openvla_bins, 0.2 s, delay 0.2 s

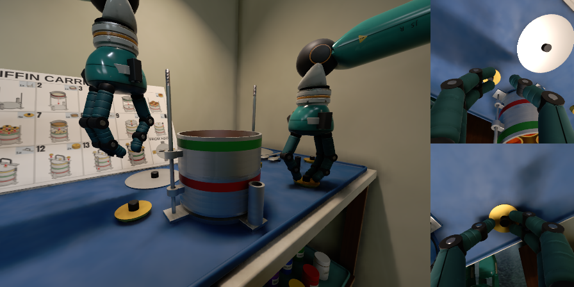R 201 66 348, 0 99 16, 99 -2 11, 20, tips 0 -19 145, 12 18 146, -12 18 146. L -153 3 269, 0 99 16, 40 -15 90, 20, tips 0 19 146, 12 -18 147, -12 -19 146. Base. Head -22 9. Camera 152, 0 -99 -16

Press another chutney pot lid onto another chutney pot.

128 128 128 128 128 128 21 128 129 128 128 126 128 128 127 128 128 128 128 128 128 128 42 128 128 128 128 128 128 128 128 128 128 128 128 128 128
